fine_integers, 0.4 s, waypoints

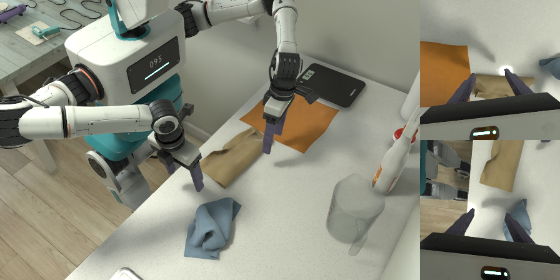R 393 -164 1000, 2 14 -99, 100 3 2, 90. L 496 111 984, 1 -11 -99, 20 -97 11, 86. Base. Camera 864 -595 1837, -44 51 -74, 77 64 -3
39319,-16449,100002,-21231,-21896,-1812,8988,49630,11110,98382,30151,2993,-82,8551,0,0,0

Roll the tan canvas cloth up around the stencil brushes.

39709,-17749,100112,-21090,-21917,-1601,10024,49474,9715,96655,30340,954,115,8556,-6,5,3
